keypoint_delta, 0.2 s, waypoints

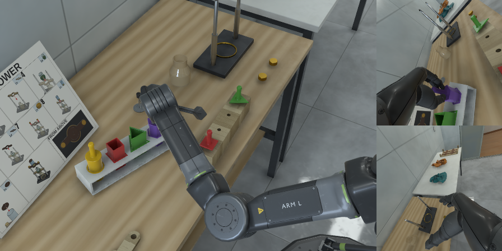R 336 599 1143, -74 62 25, 47 22 86, 96, tips 15 -12 123, 21 106 124, 4 106 125, -13 107 122, -28 104 102. L -82 926 926, -24 96 17, -10 15 -98, 8, tips 15 -33 124, 23 -58 126, 7 -56 126, -10 -43 56, -22 -42 51. Base. Camera 1800, 1 72 69, 100 -1 0

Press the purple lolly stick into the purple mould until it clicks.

R500500500500500500500500500 L500501500500500493502498508t500505500i500494500m500492500r500501501l500501501 B500500500
